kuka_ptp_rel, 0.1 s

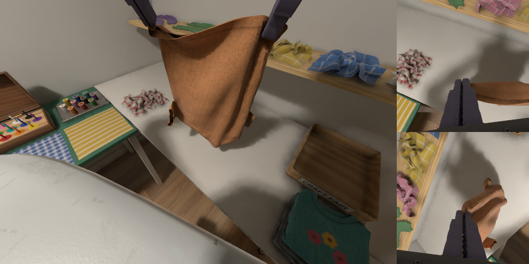R joints 133 14 -81 91 -78 93 -12, 436 30 1230, 53 16 -83, -84 -2 -54, 3. L joints 142 58 -89 110 -77 102 -115, 429 273 1230, 57 2 -82, 17 -98 10, 2. Torso joints 315. Base. Head 24 49. Camera 141 32 1281, 60 26 -76, 41 -91 0

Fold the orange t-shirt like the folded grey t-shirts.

R: GRIP(0.5)
L: GRIP(0.0)
